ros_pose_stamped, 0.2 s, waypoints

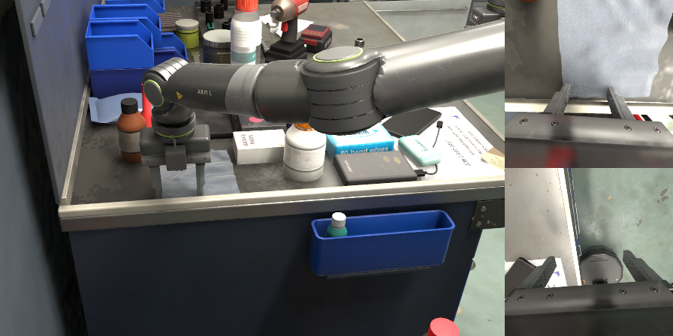R 596 65 992, 0 0 -100, 0 -100 0, 110. L 283 780 915, 7 -3 -100, -4 -100 2, 60. Camera -534 794 1496, 82 -14 -55, -15 -99 3
right_pose: {position: {x: 0.5956, y: 0.0652, z: 0.9921}, orientation: {x: 1.000, y: 0.000, z: -0.001, w: 0.001}}
right_gripper: {position: 0.1100}
left_pose: {position: {x: 0.2834, y: 0.7803, z: 0.9147}, orientation: {x: 0.999, y: -0.019, z: 0.036, w: 0.012}}
left_gripper: {position: 0.0598}

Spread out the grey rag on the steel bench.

right_pose: {position: {x: 0.5958, y: 0.0652, z: 0.9920}, orientation: {x: 1.000, y: 0.000, z: -0.001, w: 0.001}}
left_pose: {position: {x: 0.2834, y: 0.7787, z: 0.9238}, orientation: {x: 0.999, y: -0.011, z: 0.035, w: 0.019}}
left_gripper: {position: 0.0597}
